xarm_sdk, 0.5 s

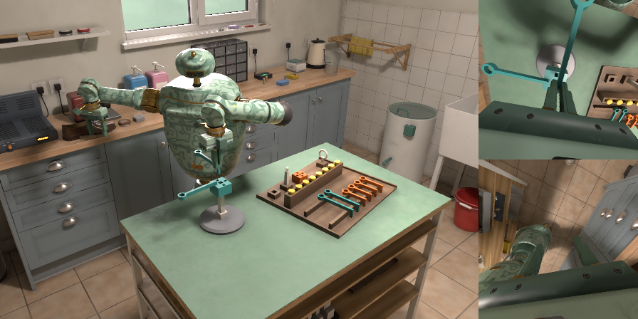R 336 -393 185, -2 0 -100, 1 -100 0, 60. L 536 256 233, 0 1 -100, -82 57 1, 7. Base. Camera 1688 721 904, -84 -28 -47, -31 95 -1
right.set_servo_cartesian([336.2, -393.2, 185.0, -179.8, 1.0, 0.8])
right.set_gripper_position(463)
left.set_servo_cartesian([536.0, 256.0, 233.3, 179.6, 0.5, -124.8])
left.set_gripper_position(53)
base.move(0.0, 0.0, 0.0)

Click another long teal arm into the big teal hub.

right.set_servo_cartesian([336.1, -392.2, 185.4, -179.8, 1.0, 0.8])
left.set_servo_cartesian([538.1, 250.0, 216.7, 179.9, 0.3, -124.8])
left.set_gripper_position(0)
base.move(0.2, 0.0, 0.0)
